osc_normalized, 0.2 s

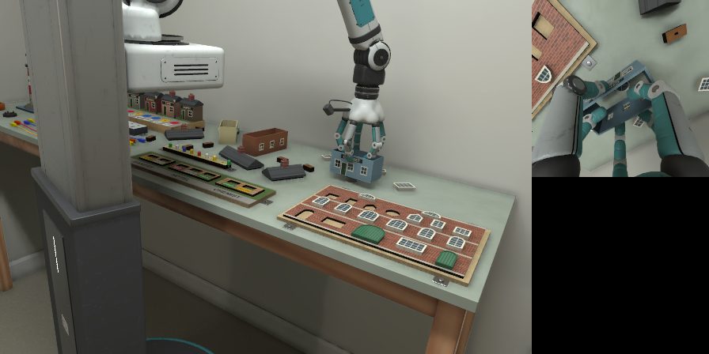R 560 -161 928, 0 0 -100, 99 16 0, 59, tips 0 -40 147, 28 -9 144, 22 29 146, -22 29 146, -29 -9 145. Base. Camera -316 -819 1244, 61 71 -35, 77 -63 6

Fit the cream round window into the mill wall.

[0.022, 0.223, 0.028, 0.000, 0.000, 0.000, 0.45, 0.000, 0.000, 0.000, 0.000, 0.000, 0.000, 0.000, 0.000, 0.000, 0.000, 0.000, 0.000, 0.000, 0.000, 0.000, 0.000, 0.000, 0.000]
